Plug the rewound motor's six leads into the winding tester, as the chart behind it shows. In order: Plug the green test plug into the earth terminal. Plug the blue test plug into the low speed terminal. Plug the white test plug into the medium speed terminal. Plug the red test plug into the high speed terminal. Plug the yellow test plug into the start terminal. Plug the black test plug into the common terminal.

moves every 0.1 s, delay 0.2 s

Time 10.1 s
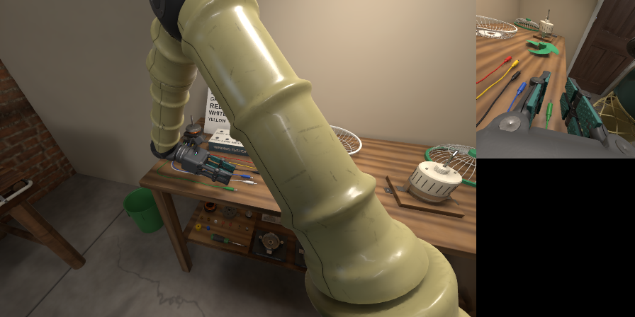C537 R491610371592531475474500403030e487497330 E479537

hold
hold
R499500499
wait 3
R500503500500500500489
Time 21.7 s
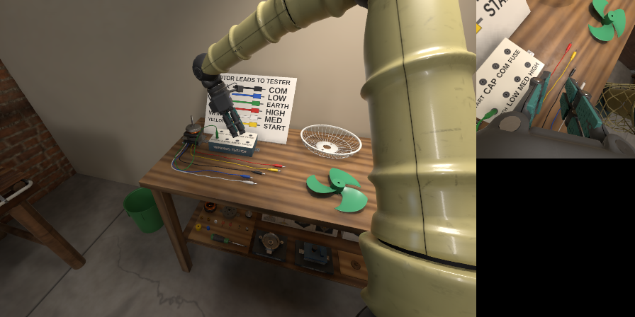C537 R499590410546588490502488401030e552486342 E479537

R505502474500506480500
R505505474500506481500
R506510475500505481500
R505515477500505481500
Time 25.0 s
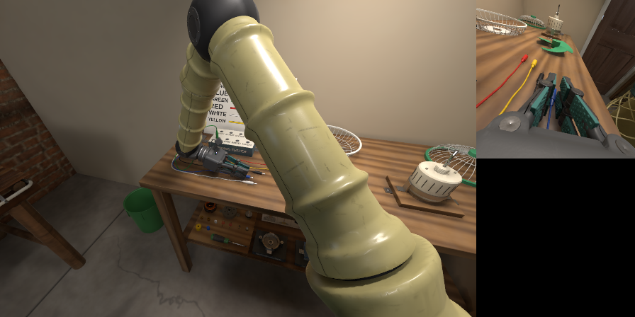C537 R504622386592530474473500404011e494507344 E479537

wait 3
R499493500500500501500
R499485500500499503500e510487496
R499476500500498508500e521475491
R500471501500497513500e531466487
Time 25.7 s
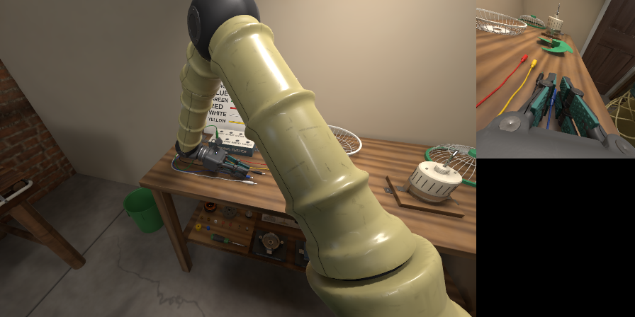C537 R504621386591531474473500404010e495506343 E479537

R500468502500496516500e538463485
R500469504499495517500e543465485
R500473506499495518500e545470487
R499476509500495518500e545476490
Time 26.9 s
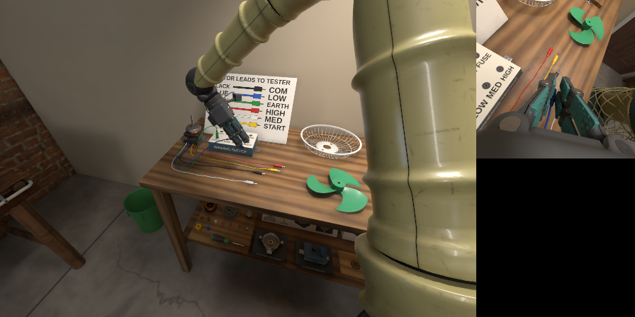C537 R502592398553584489499487401010e544480334 E479537

R497500522500495518500
R495501522500495518500
R494501523500495518500
R494500524500494518500
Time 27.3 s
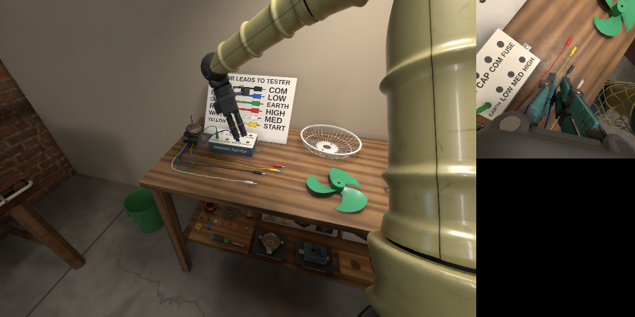C537 R500591408530595491510488401010e561484338 E479537

R494500525500494519500
R494501526499495519500
R493501528499495518500
R492503529500495518500
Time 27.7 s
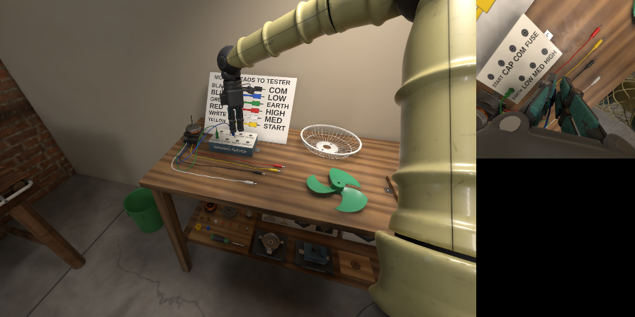C537 R498591419504600492521492403010e576492344 E479537

R491509530500495518500
R491517528500496517500
R493522519500498510500
R496521507
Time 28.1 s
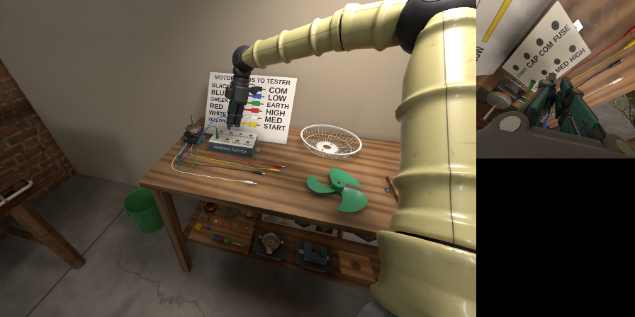C537 R495592431479597491530497405010e587506352 E479537

R498514500
R499509499
hold
hold
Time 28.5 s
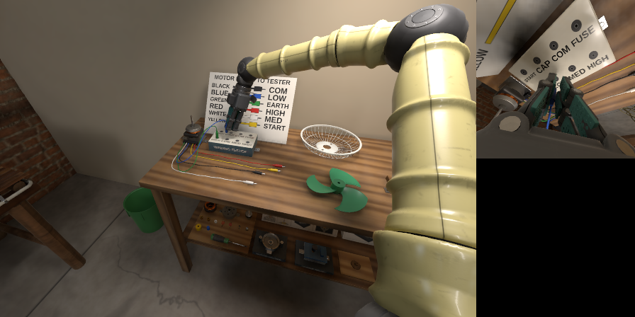C537 R493600436470595490532500405010e589514356 E479537

R499499499500499500500
hold
hold
hold
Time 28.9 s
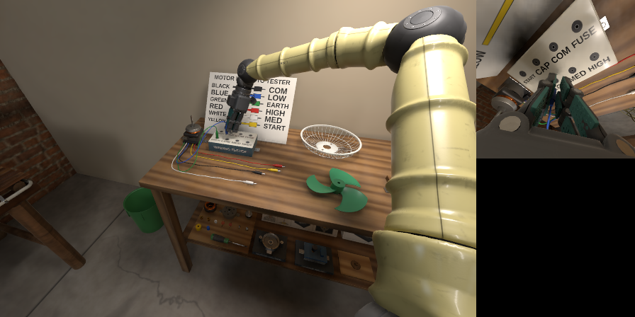C537 R493602436470595490532500405010e588514357 E479537

hold
R500502499
R501506499501500501500
R501507500
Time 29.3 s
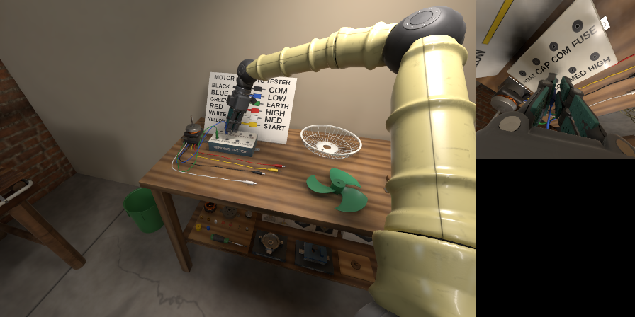C537 R493602436470595490533500405010e588514357 E479537

R500507500
R499506499
R499505499
R500505500
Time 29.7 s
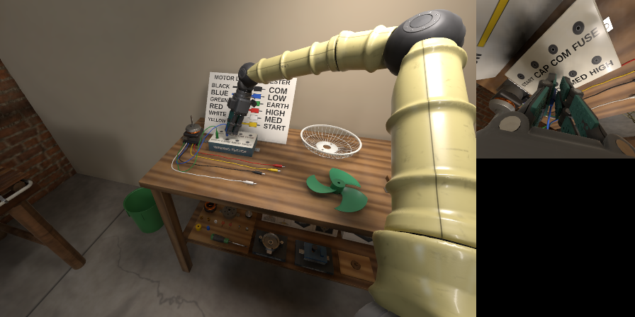C537 R493605436469595491533501405010e589515357 E479537

R500505500
R500506499
R500507499
R500509499
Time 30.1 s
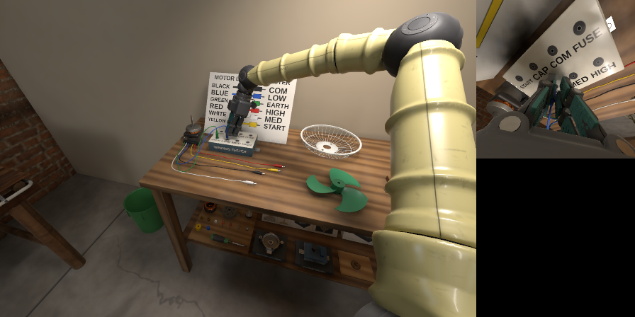C537 R493607436469595491533501405010e589516358 E479537

R500508499
R500510499
R500511500
hold
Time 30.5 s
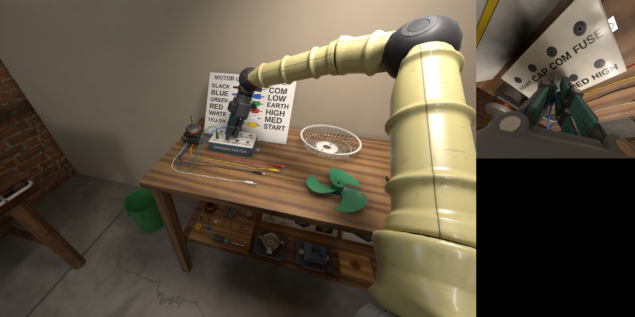C537 R493608437468594491532502405010e590517358 E479537

hold
R500502499
R500499499
R500498499
hold
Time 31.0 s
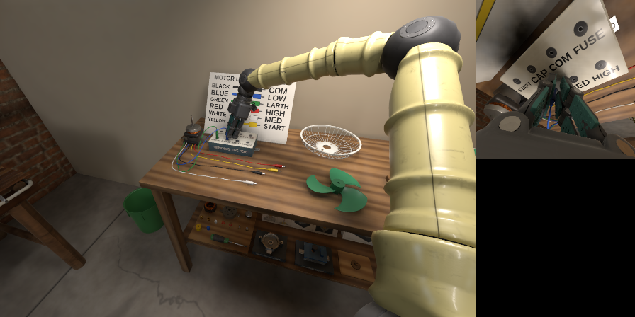C537 R493609436469594491533502405010e590517358 E479537

hold
R500499499500500500514
hold
hold
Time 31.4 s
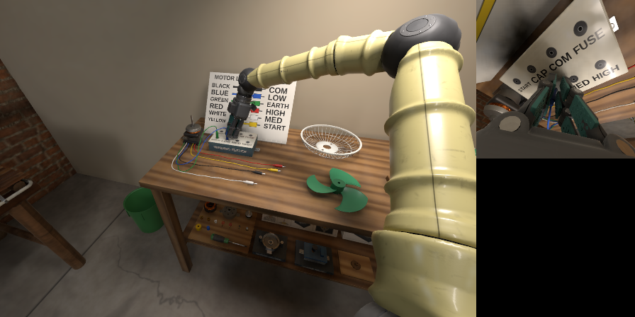C537 R493609436469595491532501405010e589517358 E479537

hold
R499500500
hold
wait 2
R503492501500500500505
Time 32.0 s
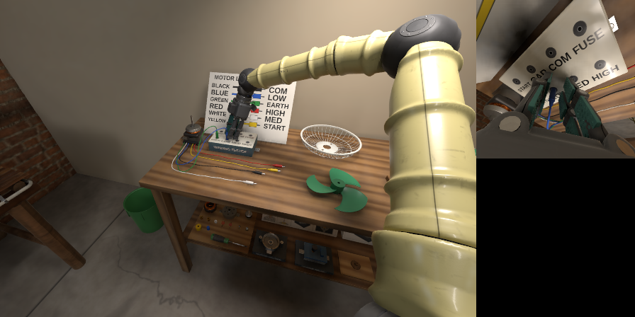C537 R493609436469595491532501405025e589517358 E479537

R507484502500500499500
R512472501500501496500
R515465498500503491500
R515468487500504486500
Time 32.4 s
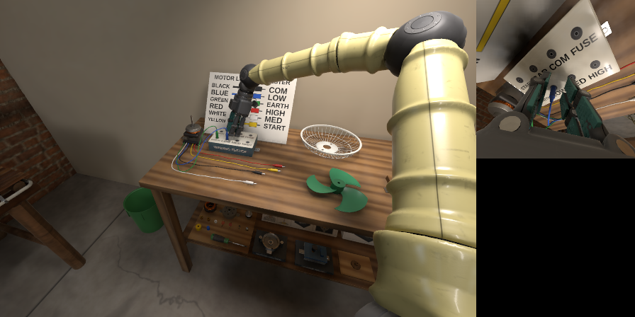C537 R495604437470595491532501405030e590516357 E479537

R513477476500505483500
R510487470501505481500
R508494468501505480500
R505497468500505480500
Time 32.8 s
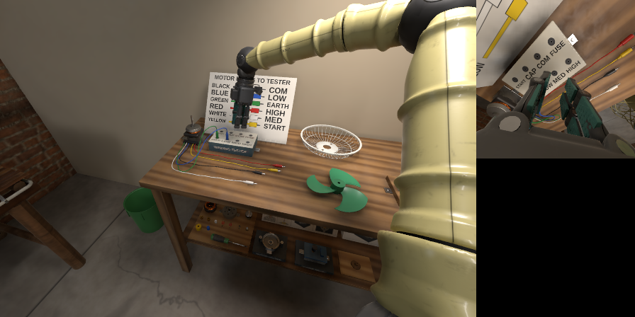C537 R502592430489599493526496403030e587504350 E479537

R504497469500505481500
R504498470500506481500
R504498472500506480500
R503498472500505480500
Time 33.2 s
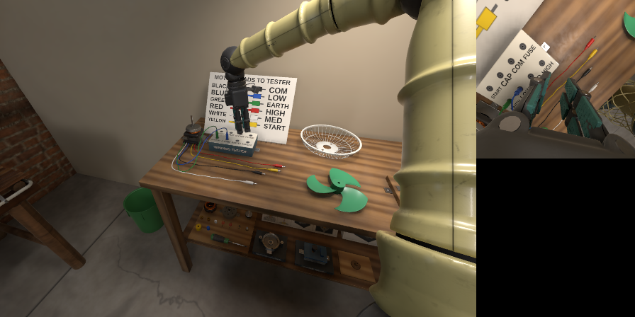C537 R504591417516598494516491402030e575490342 E479537

R502498472500505481500
R503498473500505481500
R503499473500506480500
R502500473500506480500
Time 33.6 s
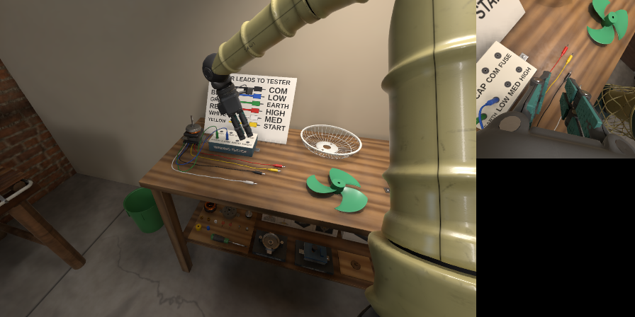C537 R506590405542590492505489401030e559481336 E479537

R502500472500505481500
R502501472500505481500
R502504472500506481500
R502509473500506481500
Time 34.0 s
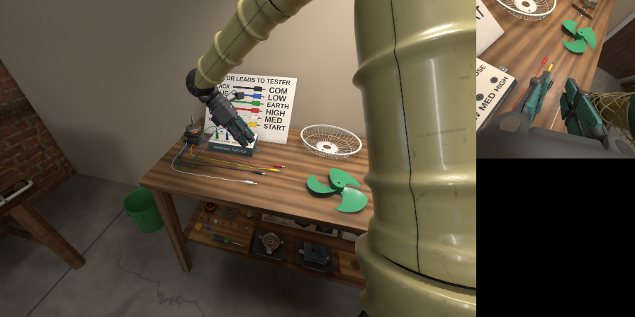C537 R507590393565575488494489401030e541477331 E479537

R502514474500505481500
R501522478500505480500
R499528483501506481500e452526512
R497536489501506481500e453535519
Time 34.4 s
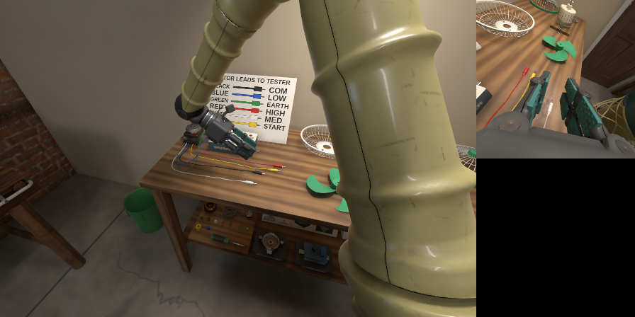C537 R508595382582555483483493402030e522479328 E479537

R498540494500505483500
R498535497500503490500
R499526499
R501516499500500500500
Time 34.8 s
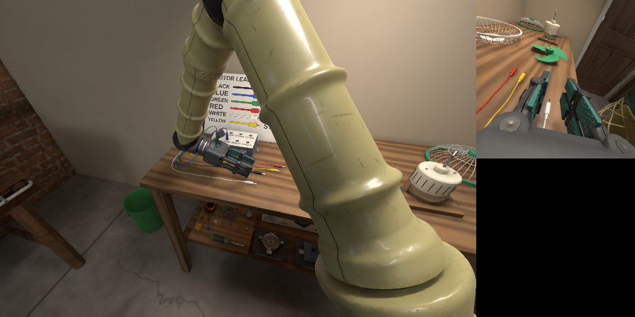C537 R507611378592532476475500403030e501493335 E479537

R500509499
R498504500
hold
R501499500
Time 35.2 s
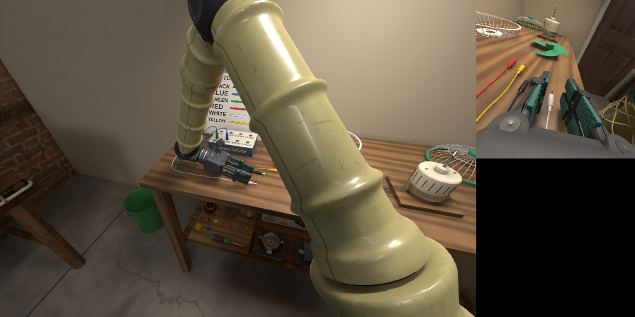C537 R507617377592531475474500403030e497500339 E479537

hold
hold
hold
R500502500500499500489
R500505500
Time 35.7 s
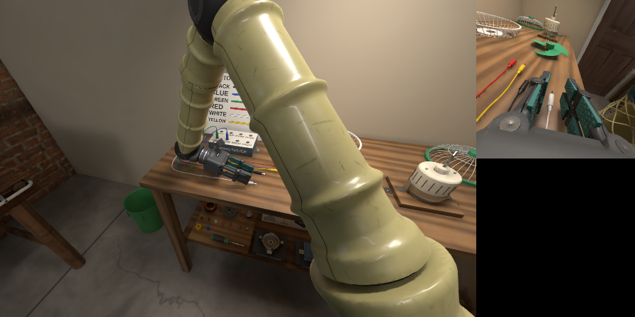C537 R507617378592531476474500403030e497500339 E479537

R500507500
R500508500
R500507500
R500506500
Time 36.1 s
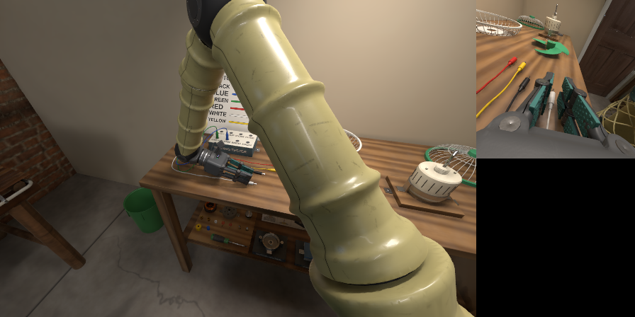C537 R507619378592531476475500403019e496501339 E479537

R500504500
R500502500
hold
hold
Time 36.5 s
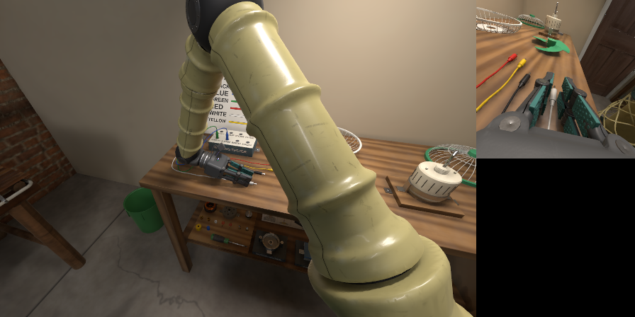C537 R507622378592531476475500403019e495503341 E479537

R500501500500500500481
R500500500
hold
hold
hold
